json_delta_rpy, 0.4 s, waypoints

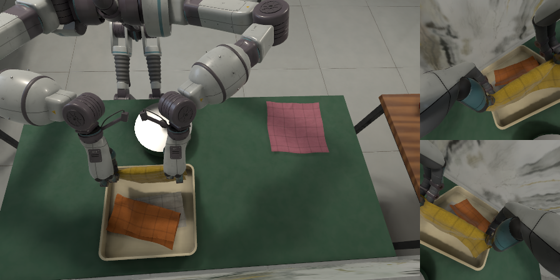R 776 54 997, -9 1 -100, 100 2 -9, 0, tips 23 53 151, 29 71 154, 6 65 152. L 771 257 996, -10 -1 -100, -100 -1 10, 0, tips 23 -52 151, 31 -70 155, 6 -67 153. Base. Camera 1065 318 1850, -42 7 -90, 5 100 5

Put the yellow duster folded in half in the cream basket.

{"right": {"position": {"x": 5.2, "y": -1.0, "z": -65.9}, "rotation": {"roll": 0.1, "pitch": 4.8, "yaw": 0.0}, "thumb": {"thumb_x": 1.1, "thumb_y": 22.6, "thumb_z": -10.0}, "index": {"index_x": 0.0, "index_y": -18.2, "index_z": -7.1}, "middle": {"middle_x": 0.5, "middle_y": -4.7, "middle_z": -2.4}}, "left": {"position": {"x": 3.2, "y": 1.9, "z": -65.4}, "rotation": {"roll": 0.0, "pitch": 4.4, "yaw": 0.1}, "thumb": {"thumb_x": 1.9, "thumb_y": -22.1, "thumb_z": -10.0}, "index": {"index_x": -1.4, "index_y": 18.2, "index_z": -7.4}, "middle": {"middle_x": 0.4, "middle_y": 5.5, "middle_z": -2.6}}, "base": {"forward": -0.2, "left": 0.2, "turn_left": 0.0}}
